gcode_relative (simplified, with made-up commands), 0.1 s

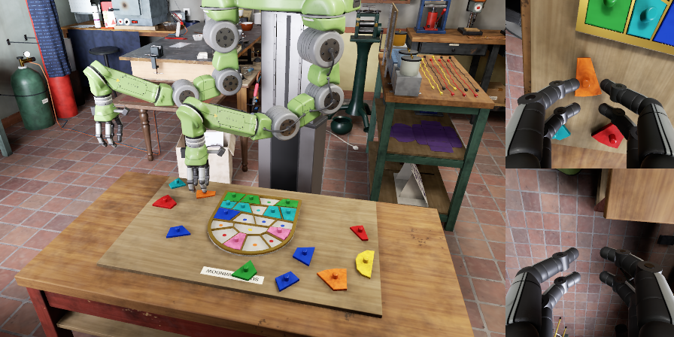R 441 -460 106, 0 0 -100, 90 44 0, 26, tips 18 -21 146, 18 21 147, -18 21 146, -18 -21 146. L 438 -34 54, 0 1 -100, 86 52 0, 25, tips 18 21 147, 18 -21 147, -18 -20 146, -18 21 146. Base. Camera 1224 714 716, -72 -49 -49, -56 83 -1

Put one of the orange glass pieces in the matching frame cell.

T1 G91 G1 X0.0 Y0.0 Z0.0 A0.0 B0.0 C0.0 S26.9
T2 G91 G1 X0.2 Y-1.2 Z-0.6 A-0.1 B0.0 C0.2 S25.4
